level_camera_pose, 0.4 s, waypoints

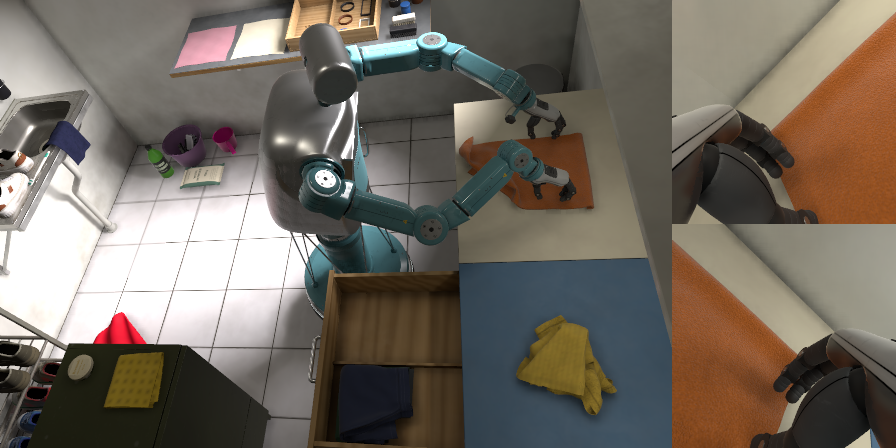R 317 1262 909, 0 100 0, 99 0 -14, 43, tips 15 18 124, 21 76 125, 4 76 125. L 347 1262 1138, 0 100 0, -99 0 13, 44, tips 15 -17 124, 21 -76 125, 4 -77 125. Base. Camera 2121, -19 79 58, 97 24 0
R579815477500600500599500486043t500500500i500500500m500500500 L587815534500600500401500513044t500500500i500500500m500500500 B500500500

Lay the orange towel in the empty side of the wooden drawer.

R580816477500600500599500486043 L588816534500600500401500513044t500501500
